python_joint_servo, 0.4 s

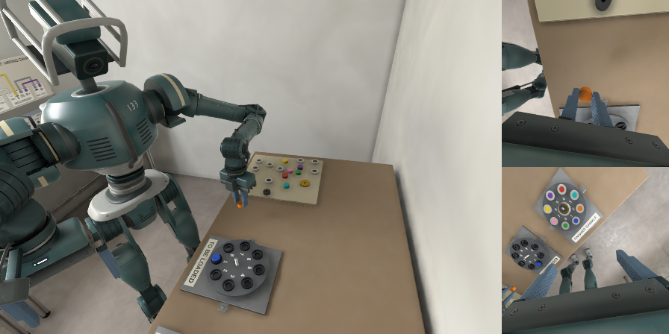R joints 105 52 -89 94 -79 102 -126, 476 -271 1165, 0 0 -100, -18 -98 0, 110. L joints 53 51 -64 121 69 -98 -20, 371 200 959, 0 0 -100, 99 12 0, 24. Torso joints 475. Base. Camera 866 -233 1542, -58 59 -56, 75 66 -9
right.servo_j([1.839, 0.900, -1.555, 1.640, -1.384, 1.782, -2.204])
right.gripper.move(0.110)
left.servo_j([0.928, 0.893, -1.114, 2.120, 1.208, -1.711, -0.343])
left.gripper.move(0.024)
torso.move(0.475)
base.move(0.000, 0.000, 0.000)

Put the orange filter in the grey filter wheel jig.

left.servo_j([1.016, 0.550, -1.173, 1.884, 1.147, -1.779, -0.261])
left.gripper.move(0.017)
